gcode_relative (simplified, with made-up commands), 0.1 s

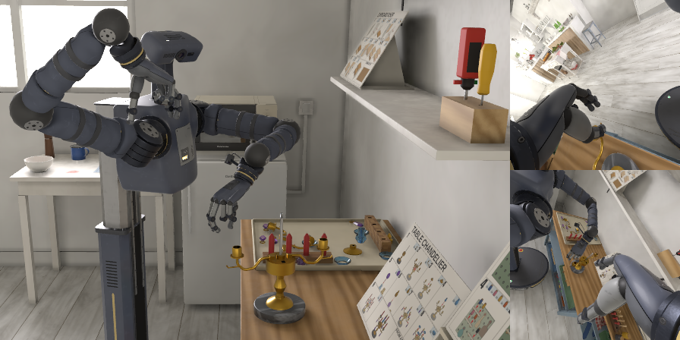R 220 -461 607, 0 0 -100, 50 87 0, 96, tips 15 -12 123, 24 106 124, 6 107 125, -10 40 66, -21 39 60. L 300 -192 255, -2 -8 -100, 56 83 -7, 37, tips 15 -21 124, 24 -73 126, 6 -72 125, -10 -40 66, -22 -39 60. Base. Camera 747 -1639 829, -23 94 -26, 97 24 1

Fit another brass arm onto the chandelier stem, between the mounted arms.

T2 G91 G1 X0.0 Y0.0 Z0.0 A0.0 B0.0 C0.0 S36.9
M100 (base) 0.0 0.0 1.1
